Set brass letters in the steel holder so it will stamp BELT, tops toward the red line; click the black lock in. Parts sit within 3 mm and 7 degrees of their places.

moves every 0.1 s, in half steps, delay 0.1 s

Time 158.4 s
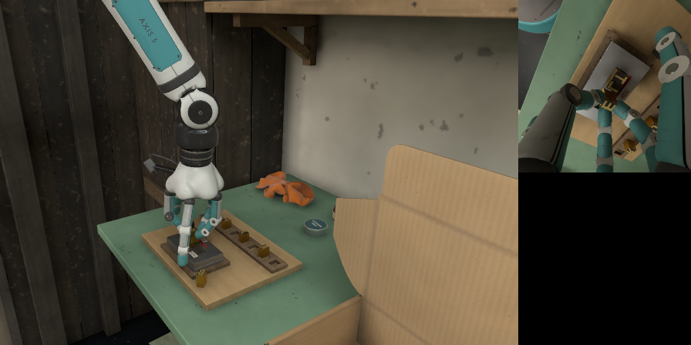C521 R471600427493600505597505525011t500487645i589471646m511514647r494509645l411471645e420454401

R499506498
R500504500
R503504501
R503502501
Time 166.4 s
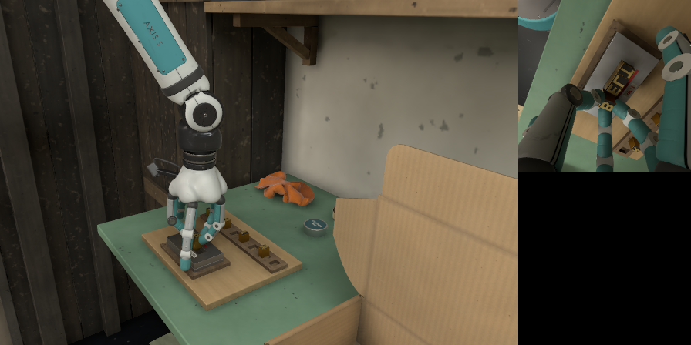C521 R472601425494600501597506524012t500487646i589471645m510513647r493510645l410471645e421456402

R501502502
R497502499505500496500
R494504496510500487500
R494506496507500486500t501517489
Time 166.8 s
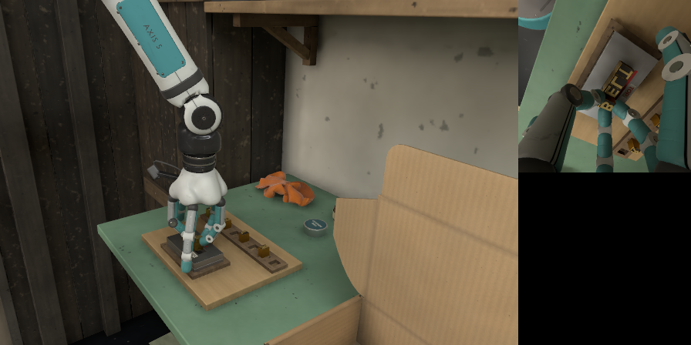C521 R472603426496600504597503524011t500487646i589471645m510513647r493510645l410471645e421456402

R496506500t501517489m485480484
R496506502498500496500t501517489
R498504501497500497500t501516490m486481485r508494495
R498502501t501508496m493490494r504497498
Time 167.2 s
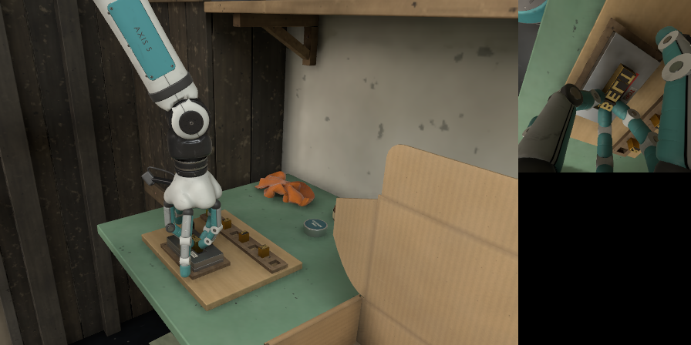C521 R472604426502600504597497524012t500487646i589471645m510513647r493510645l410471645e421455402

Rt500499500m501500500r501500500
Rr500501500
Rm501500500
R497498499t500500499m501500499r500501499
Rt500499499i502499499m501501499r500502499l498500499
Rt500495500i504499498m503504499r497506500l496499498
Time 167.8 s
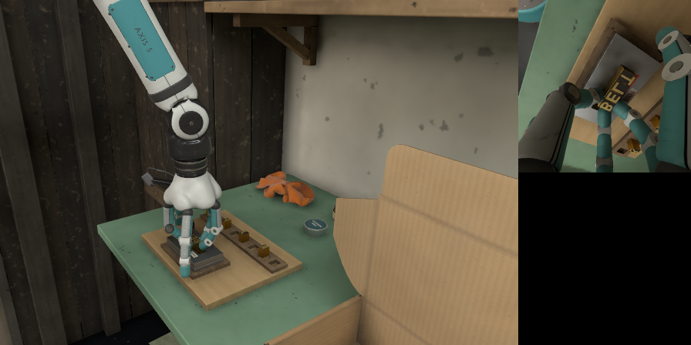C521 R472605426502600504597497524016t500485646i589471645m511515648r492511646l410471645e421455402

Rt500491500i512496494m504505499r495509500l487496492
Ri513496492m502504500r494509501l487496492
Rt500496501i515495490m501502500r497504501l487496492
Ri512496491l489496492
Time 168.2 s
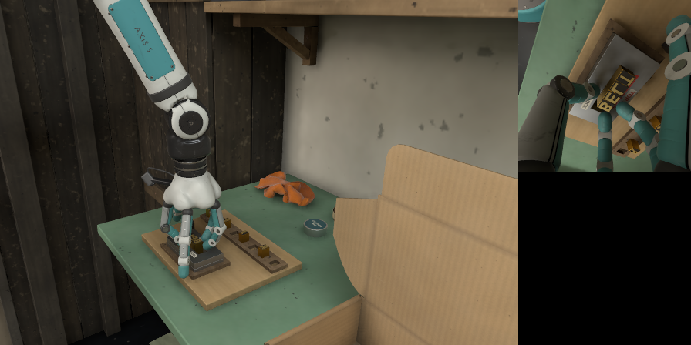C521 R472605426502600504597497524031t500477646i600468639m514519647r487519646l399468639e421455402

Ri509497493m499499500l491497492
Rt500501500i506498495r500499500l494498494
hold
Rl497499498
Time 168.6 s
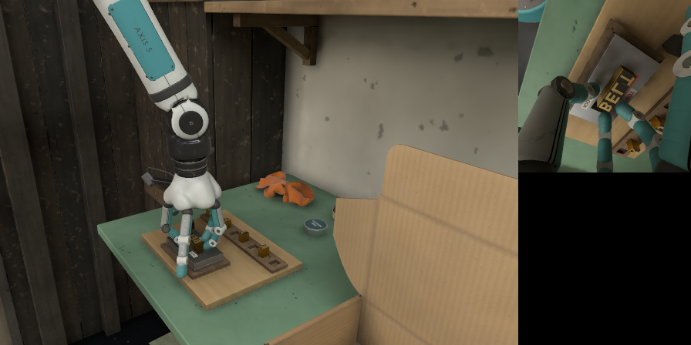C521 R472605426502600504597497524030t500477647i611464631m514519647r486519647l389464631e421455402

hold
hold
R499488498
R499472498
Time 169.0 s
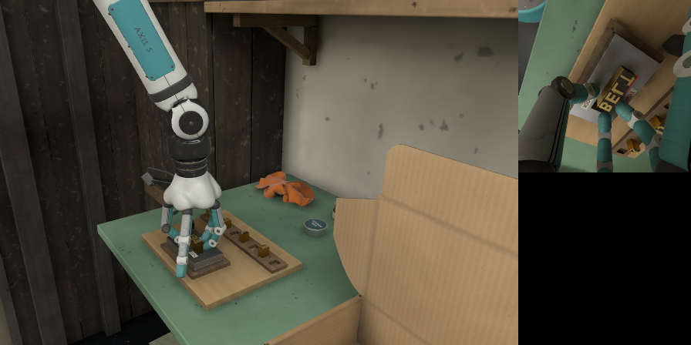C521 R472604426502600504597497524030t500477647i612464630m513518647r486519646l387463629e421455402

R498466501498504501500
R495470504498512501500
R494480516499530503500
R489492529499554503500
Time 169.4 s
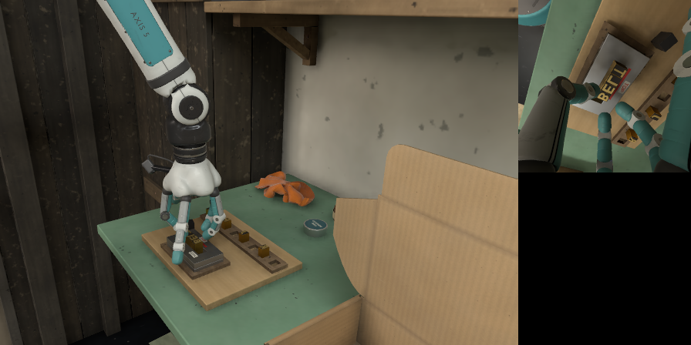C521 R471598427502600503599498517030t500477647i612464630m513518647r486519646l387463629e418452402

R487498541499570503500
R485498546500580504500
R483498547500586504500
R483498547497588503500
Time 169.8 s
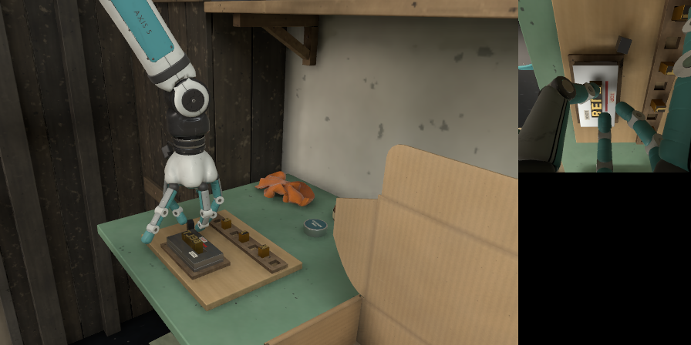C521 R469598437500600501593500463030t500477647i612464630m513518647r486519646l387463629e416452406

R484498548497588503500
R484498548497588503500
R486502543496580502500
R488510533498562501500
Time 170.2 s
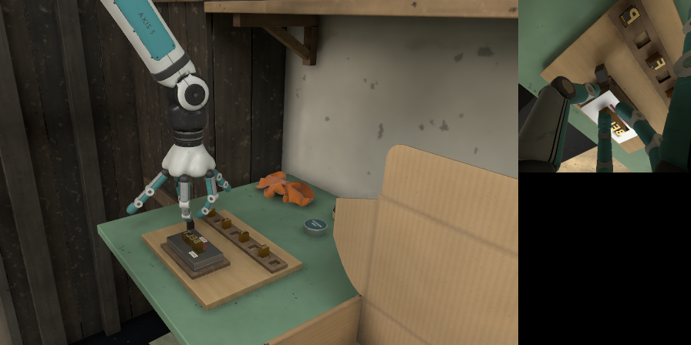C521 R465598448498600499551500414030t500477647i612464630m513518647r486519646l387463629e414454413

R492514521498542501500
R497516508500520500500
R498514501500506500500
R497506497
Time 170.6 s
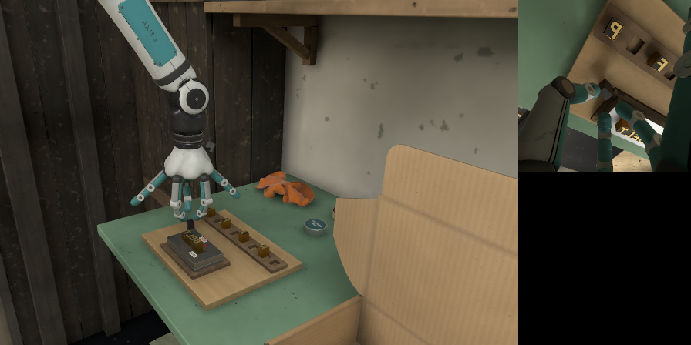C521 R464602452497600498526499404030t500477647i612464630m513518647r486519646l387463629e415458417

hold
hold
R499498498
R499502498
R499510498
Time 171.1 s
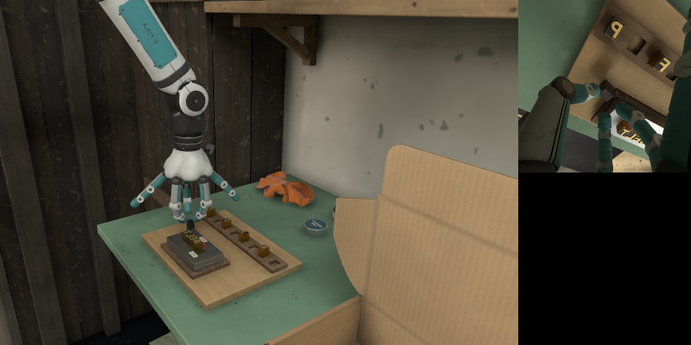C521 R464602452497600498526499403030t500477647i612464630m513518647r486519646l387463629e415458417

R499516498
R501518497
R502516499502502499500
R499510498
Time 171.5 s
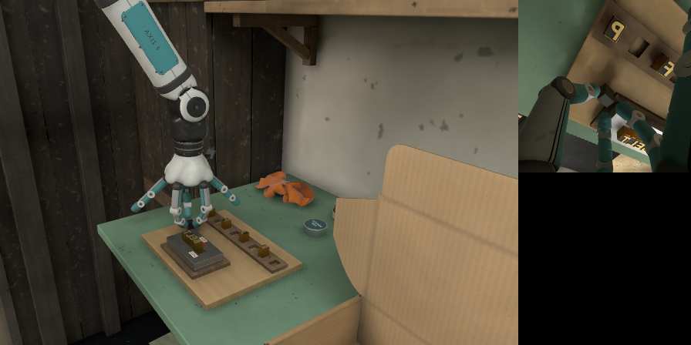C521 R464606452497600498526499404030t500477647i612464630m513518647r486519646l387463629e416461418

R497506497t500503500m498497500r502498500
Rt500507500m496495500r504495500
Rt500510500m494492500r506492500
Rt500505500m497496500r506491500
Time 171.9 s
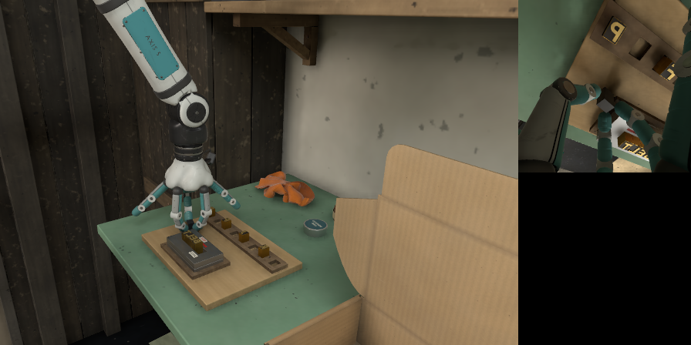C521 R464608452497600499525500403025t500480647i612464630m512516647r488518647l387463629e417462418

Rt500503500m498497500r503495500
R499498498t500505497m497496497r502497498
Rt500513493i496501503m494491494r504493494l503501502
Rt500516490i494502505m492489492r507490492l506502506
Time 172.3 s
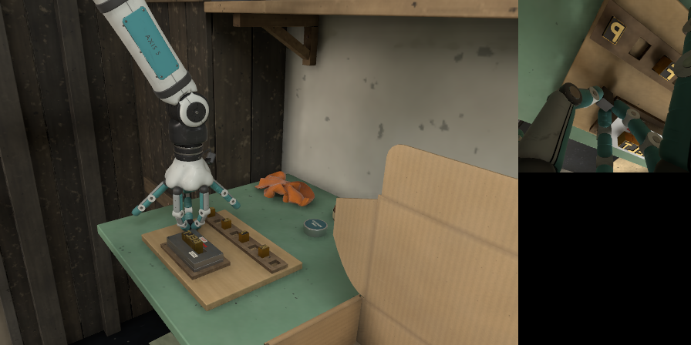C521 R464607452497600499525500403016t500483648i612464630m510513648r491513648l387463629e417462418

R499490498i494502505l506502505
R499474498i494502505m492489493l506502505
R498458496500498500500t500515492i494502505m492488493l506502505
R500442496500496500500i494502504m492487492r507490493l506502505
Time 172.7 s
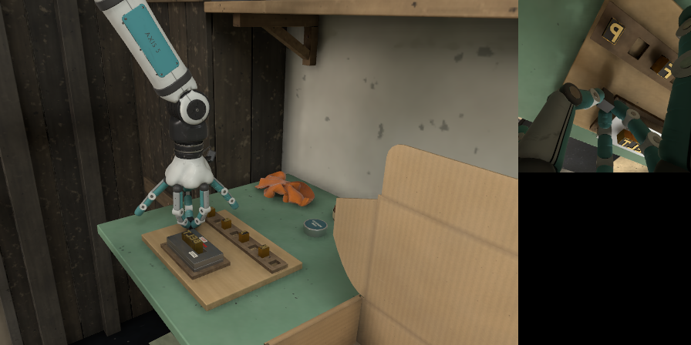C521 R464605452497600499525499403014t500486646i606466635m509513647r492512646l393465635e416461417

R502444490501488502500i494502504m491487491r507490493l506502504
R506464478501470502500t500514491i494502504m490485490l506502504
R511486465503448501500t500515491i493502504l504501502
R516496452503428503500t500517490i493502504m489484489r508491493l505501503
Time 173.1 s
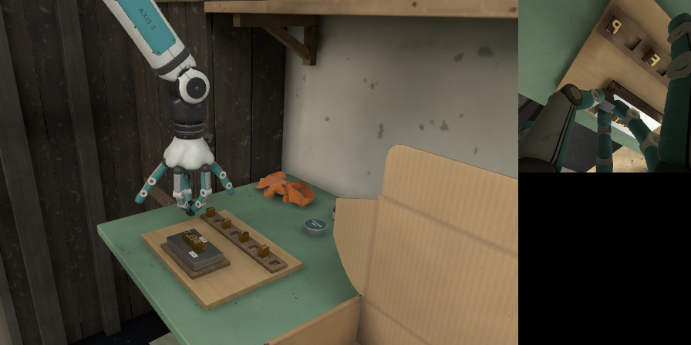C521 R465595450497600499537500407013t500486646i599468640m510513647r492511645l401468640e413454414

R517496444503416503500t500518489i494502503m488483488r509490493l505501503
R518498442503414503500i495502503l505502503
R519498444505414502500i496501502
R517498444505412502500m488482487
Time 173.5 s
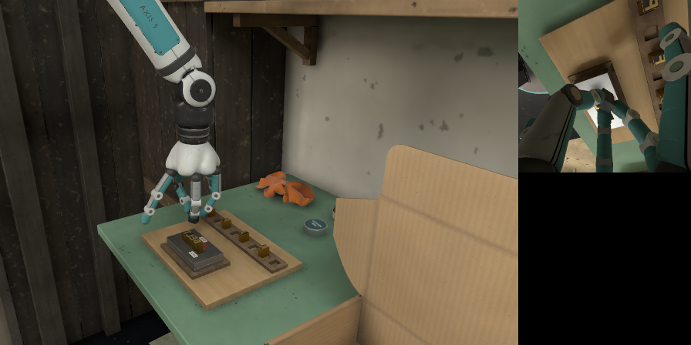C521 R469595439495600499582503443012t500487646i592470644m510513647r492510645l406469643e416453408

R517498444505412502500
R516500447505418502500r510491492l502500501
R516502452503428503500
R510506463503446501500
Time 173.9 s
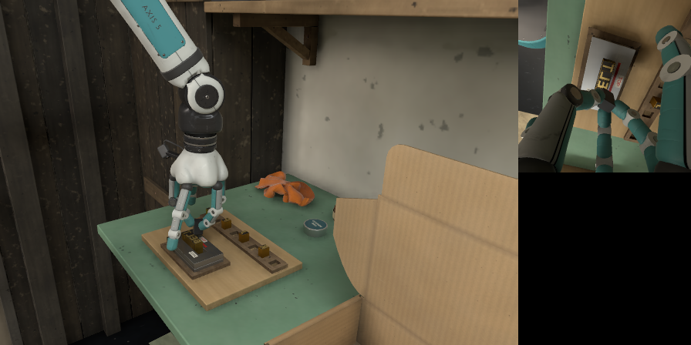C521 R473595427494600500600506505012t500487646i590471645m510513647r492510645l407470644e418452402

R504510479502470499500
R502508490500488500500t501517489r509492493
R500502496500496500500
hold
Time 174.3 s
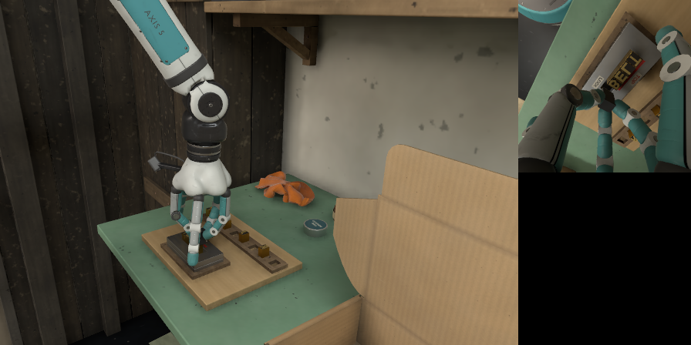C521 R475597422493600500595507531012t500487646i589471645m511513647r493511645l409470645e420454400

R497498499
hold
Rt501517489m486482486
R499500498
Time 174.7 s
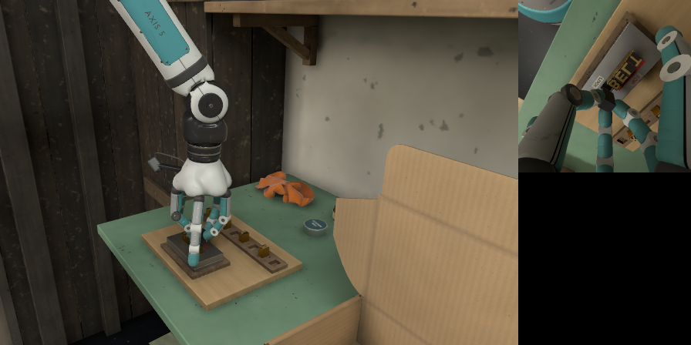C521 R475597422493600500595506532012t500487646i589471645m511513647r493511645l409470645e420454400

R499504498501506502500
R499506498502512504500
R497508499t501517489m485482486r508492494
R497510499503502501500t501517489
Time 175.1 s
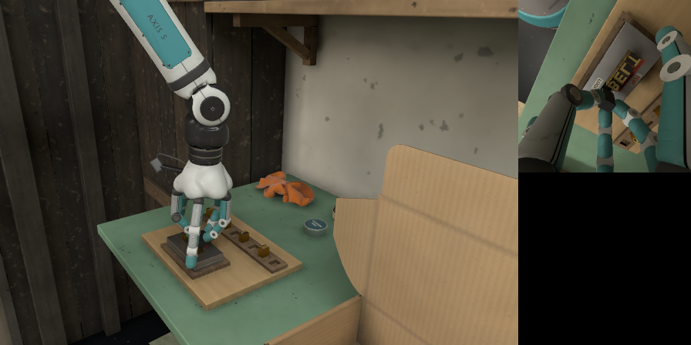C521 R475598422492600501596508527012t500487646i589471645m511513647r493511645l409470645e421455400

R498510501503500501500t501517489
R498508501503500503500t502517490
R498506501t502517489m485482485
R500504500t502517489
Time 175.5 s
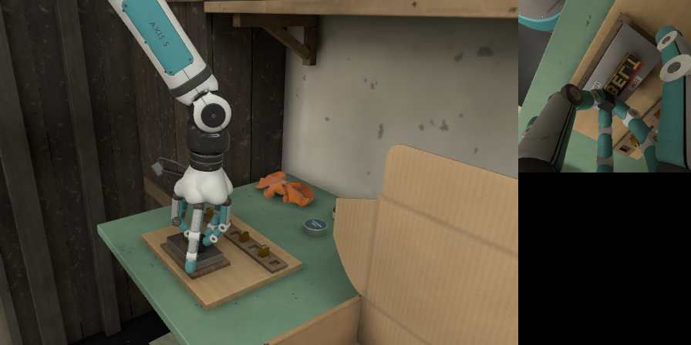C521 R474601423490599502596509527012t500487646i589471645m510513647r493511645l409470645e423457400

R501504502t502517489r509493494
R500504500501500497500t502517490m485481485
R497504497503500488500t502517490
R491504495505500481500t502517490
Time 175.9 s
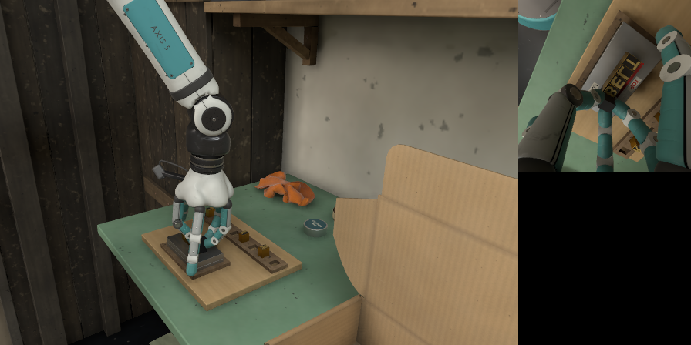C521 R475602423492600503596507527012t500487646i589471645m510513647r493511645l409470645e423458400

R492506497504500483500t502517489
R497508497t501512493m489486490r506495496
R498504496501500497500t500504498m497496497r502498499
Rt500499500m501500500r500501500
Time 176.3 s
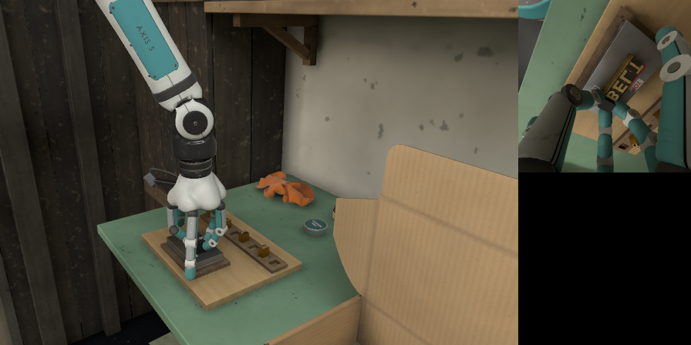C521 R474604423501600505596498527013t500487646i589471645m510513647r493511646l409470645e421455400

R497498499r500501500
Rt500499500m500500499r499501500
Rm500500499
Rt500497499m501502499r498503499
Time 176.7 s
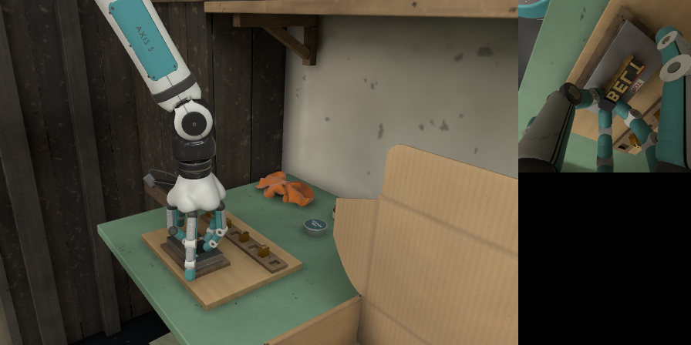C521 R474604423502600505596497527017t500485647i589471645m512515648r492512646l409470645e421455400

Rt500492499i509497495m503505499r495506500l492498495
Rt500491499i515495491l488496492
Rt500494501i518494488m501503500l484495489
Rt500498501i514496490r498502501l487496491
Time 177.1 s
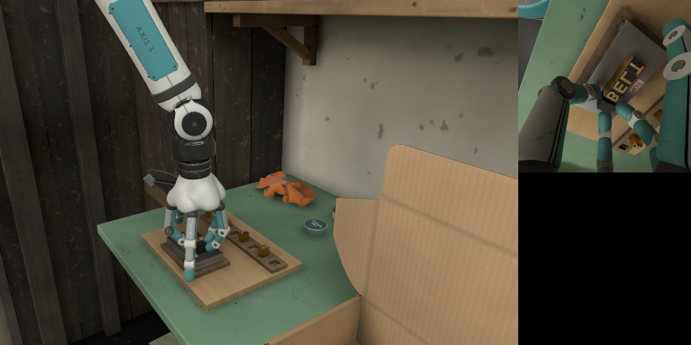C521 R474604423502600505596497527029t500477646i599467640m514518646r488517646l401468640e421455400

Ri510497492l490497492
Rt500501500i506498495l494498495
Ri504499497l497499497
Rl496499496
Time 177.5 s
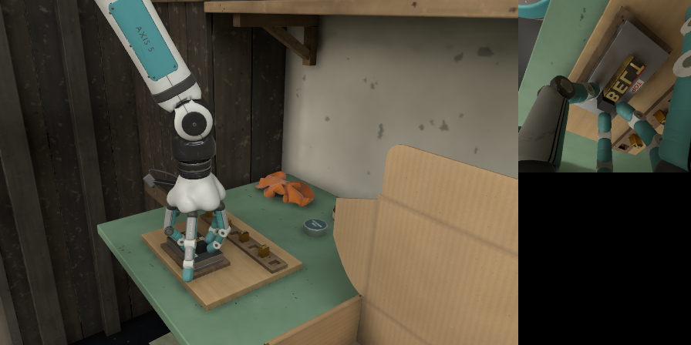C521 R474604423502600505596497527030t500477646i612464630m514519647r487519646l390464632e421455400

R499496498i501500499
R499488498
R501478497l497499498
R506476499497500499500
R514480503496500500500l497499497
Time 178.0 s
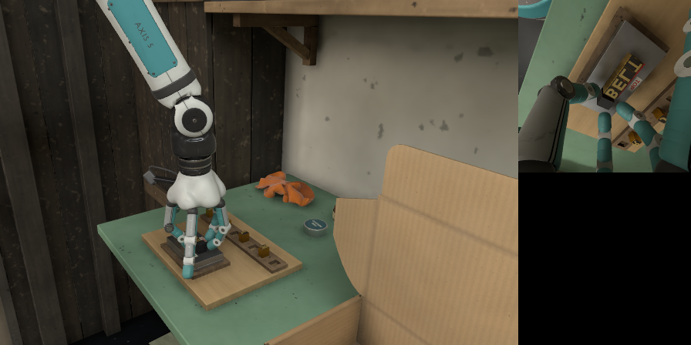C521 R474602423502600505596497527030t500477646i612464629m514519647r487519646l390464632e420454399

R518488507495500502500
R521494508495502502500l499500499
R516500506496500502500
R507506501498500501500
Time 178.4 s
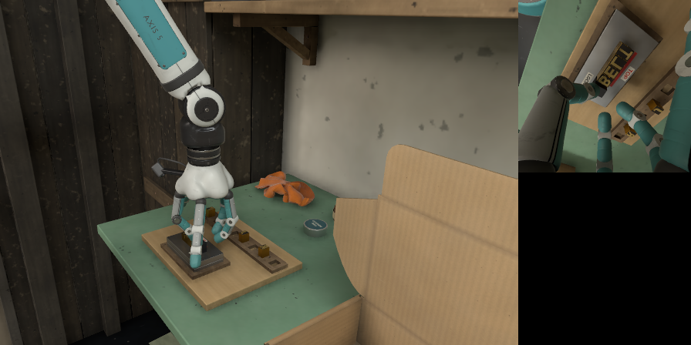C521 R478599425501600501596499526030t500477646i613463629m514519647r487519646l387463629e421455401

R502508499
R499510498
R497512497
R497516497
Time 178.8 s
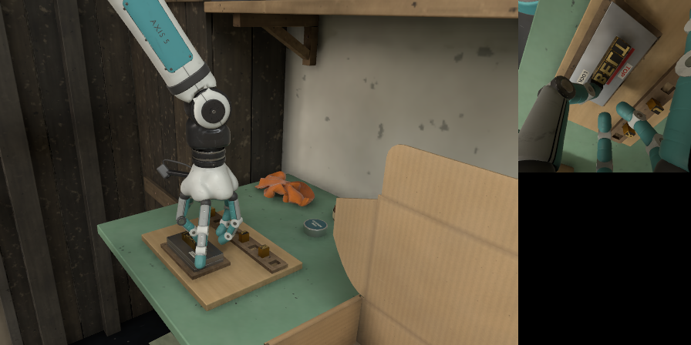C521 R479600425500600500596500526030t500478646i613463629m514519647r487519646l387464629e422456402

R499520498t500498502
R499524498
Rt500496503
Rt500495504
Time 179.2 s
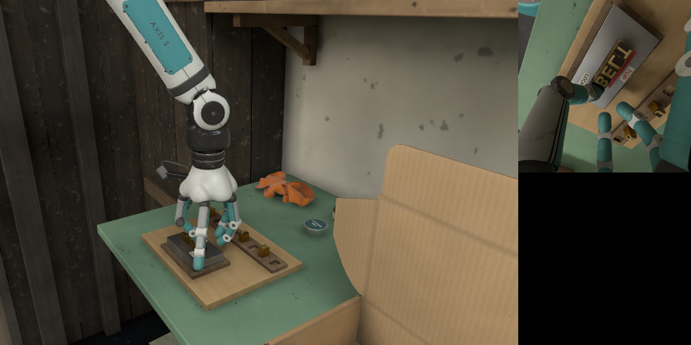C521 R478601425499600500596501526028t500480644i613463629m514519647r487519646l387464629e422457402

Rt500494504
Rt500493505
R502518499
R502506499t500492505
R501492497t500489505m501502500r498502500
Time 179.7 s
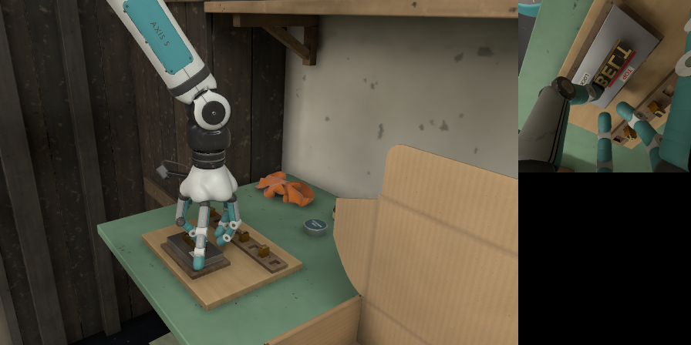C521 R479601425499600500596501526029t500479645i613463629m514519647r487519646l387464629e422458402

R498478496t500485504m503505500r496505500
R497462497t500483502m505507500r494508500
R497440497t500491498m507509500r493509500
R495428498t500494497m507510500r493510500
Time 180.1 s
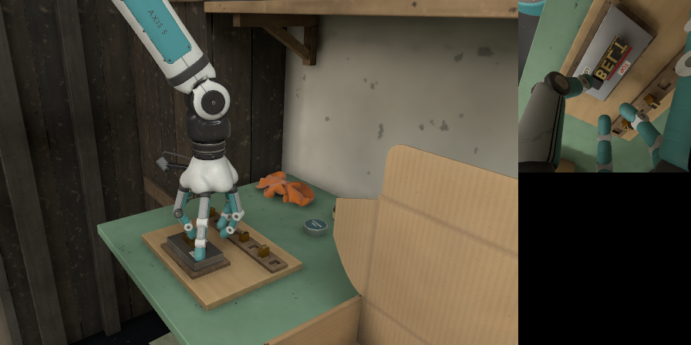C521 R479595425500600500596500526048t500463650i613463629m517524647r483524646l387464629e420454401

R491436495t500498497
R486450493t500499499
R480460489
R475464487
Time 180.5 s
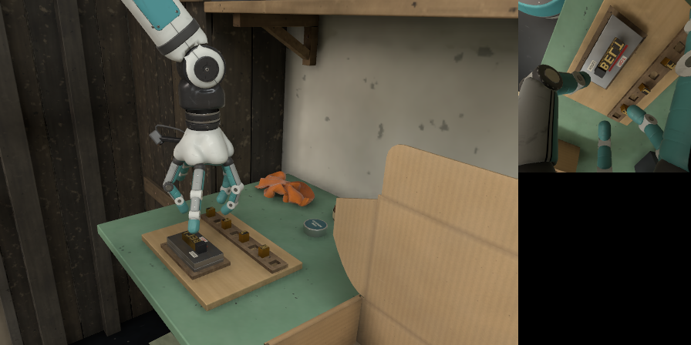C521 R477582424500600500596500526063t500460647i613463629m523532647r477532646l387464629e413445398

R478474490
R486482493
hold
hold
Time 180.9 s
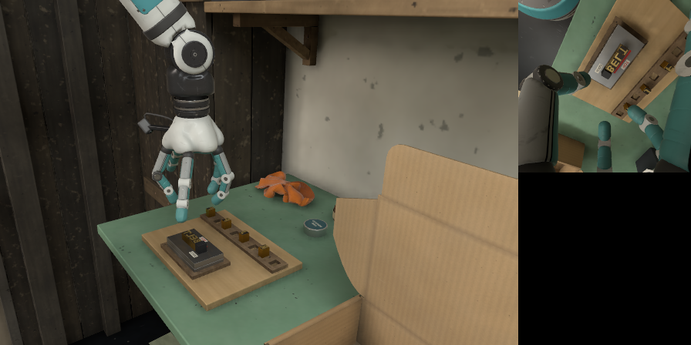C521 R473577423500600500596499526064t500460647i613463629m523532647r477532646l387464629e408440396

hold
hold
hold
hold
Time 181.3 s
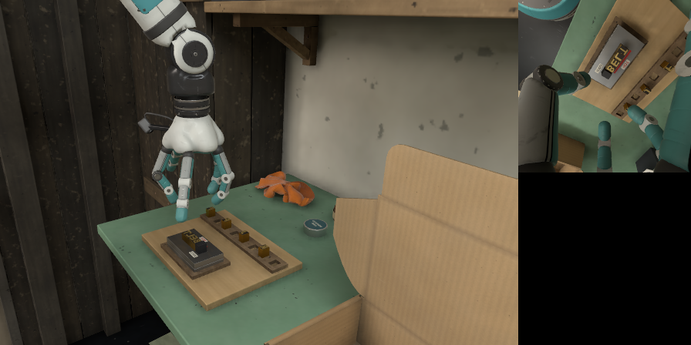C521 R473577423500600500596500526064t500460647i613463629m523532647r477532646l387464629e408440396

hold
hold
hold
hold
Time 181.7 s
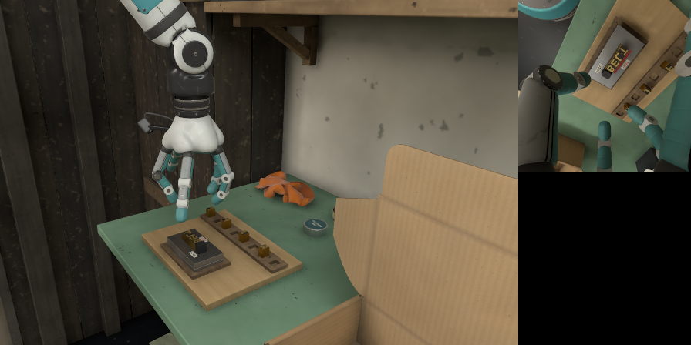C521 R473577423500600500596500526064t500460647i613463629m523532647r477532646l387464629e408440396

done
